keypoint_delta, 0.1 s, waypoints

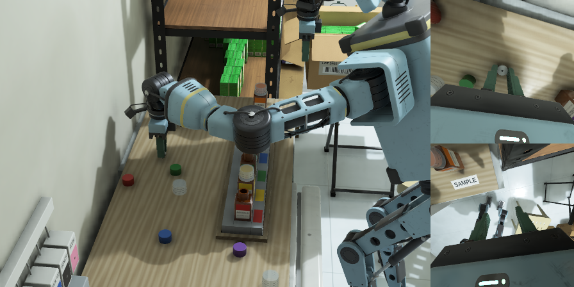R 281 922 1918, 1 100 0, 11 0 99, 56. L -164 1066 1578, -1 100 -1, 12 1 99, 22. Base. Camera 1102, 0 55 83, 100 1 0

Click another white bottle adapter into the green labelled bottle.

R501499500500501500500500500 L499470500501500491503500509 B500500500
